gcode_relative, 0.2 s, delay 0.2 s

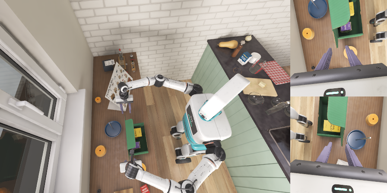R 625 -154 247, 2 32 -95, 100 1 3, 51. L 605 225 243, 11 -27 -96, -99 -7 -9, 52. Base. Camera 513 319 1306, -5 -50 -87, -100 9 0

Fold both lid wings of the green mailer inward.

T1 G91 G1 X0.8 Y-1.0 Z-0.5 A-0.2 B-0.3 C0.2 S50.7
